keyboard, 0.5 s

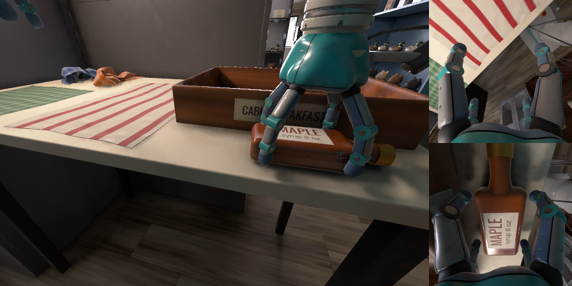R 119 117 203, 0 100 -1, -86 0 -51, 116, tips 0 -65 123, 65 0 123, 0 65 123, -65 0 123. L -298 -33 252, 0 100 0, 96 0 -27, 126, tips 0 73 123, 73 0 123, 0 -73 123, -73 0 123. Base. Head 16 30. Camera 140, 0 50 86, 100 0 0

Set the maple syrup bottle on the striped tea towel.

R> f2 x18 thumb 0 9 0 index -11 0 0 middle 0 -11 0 ring 11 0 0
